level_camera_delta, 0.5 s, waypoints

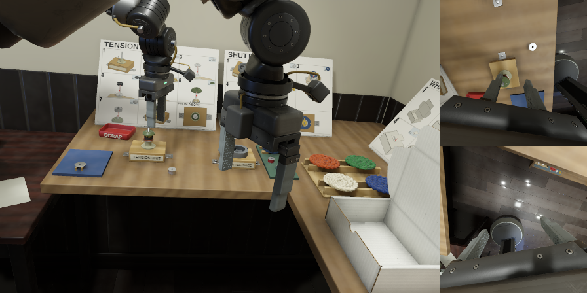R 67 245 429, 0 100 0, 56 0 -83, 110. L -141 334 872, 0 100 0, -30 0 -95, 46. Camera 462, 4 41 91, 100 -10 0

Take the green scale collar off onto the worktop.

R500500500 L474536529500516500500
